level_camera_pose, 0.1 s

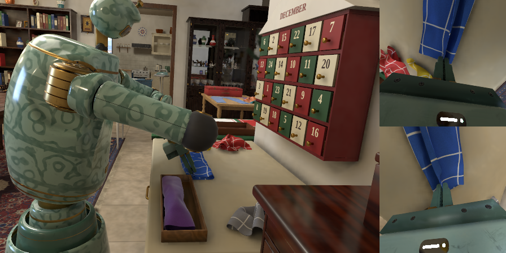R 28 344 883, 46 89 6, 88 -46 10, 3. L -9 340 1112, 45 89 4, -89 45 -10, 2. Base. Camera 1118, 1 21 98, 100 -6 0
R507586471546589506588454510003 L498585528545589504411545490002 B500500500

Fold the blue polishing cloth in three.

R507586471546589506588454510012 L498585528545589504411545490012
